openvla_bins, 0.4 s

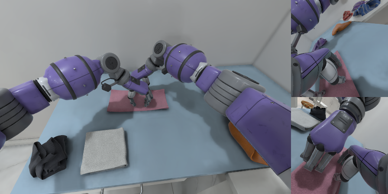R -29 -31 613, 0 70 72, -100 4 -3, 36, tips 15 22 124, 21 72 126, 4 73 125, -13 73 122. L -24 30 552, 1 70 72, -100 4 -3, 36, tips 15 -22 124, 21 -72 125, 4 -73 125, -13 -73 122. Base. Head -6 46. Camera 1270, 0 -70 -72

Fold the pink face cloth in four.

128 133 133 128 128 128 96 128 128 128 128 128 128 128 128 128 128 128 128 128 133 133 128 128 128 95 128 128 128 128 128 128 128 128 128 128 128 128 128 128 128 128 128
